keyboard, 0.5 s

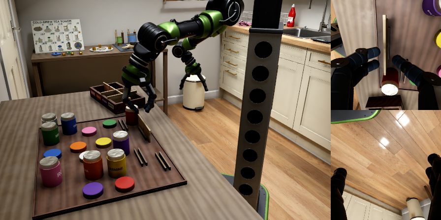R 160 538 1592, 7 99 14, -93 2 36, 126, tips 0 -75 146, 12 74 147, -12 74 147. L -82 375 901, 10 99 4, -96 11 -25, 19, tips 0 19 145, 12 -18 147, -12 -17 146. Base. Camera 1308, 0 39 92, 100 0 0

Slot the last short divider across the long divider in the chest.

L> d7 f4 s7 q2
